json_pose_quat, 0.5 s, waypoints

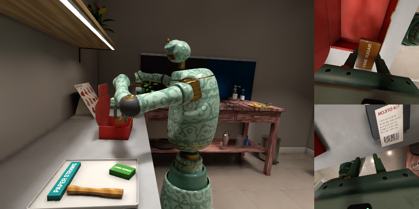R 372 -342 148, 2 1 -100, 0 -100 -1, 37. L 438 117 118, 0 0 -100, -100 1 0, 49. Base. Camera 277 1111 384, -4 -98 -17, -100 3 5
{"right": {"position": [0.372, -0.342, 0.148], "rotation": [0.007, -1.000, 0.001, -0.009], "gripper": 0.037}, "left": {"position": [0.438, 0.117, 0.118], "rotation": [0.000, 0.705, -0.710, 0.002], "gripper": 0.049}, "base": [0.000, 0.000, 0.000]}

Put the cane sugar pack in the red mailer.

{"right": {"position": [0.372, -0.343, 0.148]}, "left": {"position": [0.445, -0.021, 0.105], "rotation": [0.000, 0.708, -0.706, 0.003], "gripper": 0.046}}
